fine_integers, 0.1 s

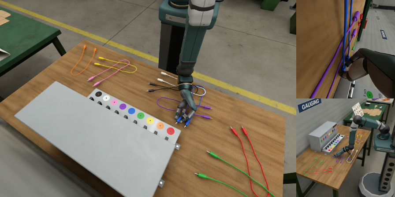R 609 167 831, 77 -32 -56, 39 92 1, 1, tips 15 36 124, 15 60 126, 6 44 71. Camera 929 135 1447, -51 -20 -83, -35 94 -1
60908,16680,83094,4347,21251,-2230,128,1487,3575,12417,1542,6015,12608,644,4391,7092

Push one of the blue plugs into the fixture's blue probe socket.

60907,16438,83674,4383,21328,-2304,0,1679,4839,12032,1840,4422,12115,643,4383,6834
